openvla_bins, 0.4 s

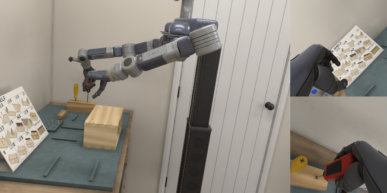R -405 -100 1977, -6 96 28, 22 -26 94, 35, tips 0 21 123, 23 67 126, 5 74 128, -12 66 122, -28 62 109. L -237 -18 1196, -49 80 34, 80 57 -18, 22, tips 15 -21 124, 15 -73 125, 7 -43 74, -10 -40 66, -21 -39 59. Base. Camera 678, 10 -96 -25

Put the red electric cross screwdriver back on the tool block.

127 141 131 128 128 128 53 128 128 128 128 128 128 128 128 128 128 128 128 128 128 128 128 128 128 128 128 128 59 128 128 128 128 128 128 128 128 128 128 128 128 128 128 128 128 128 128
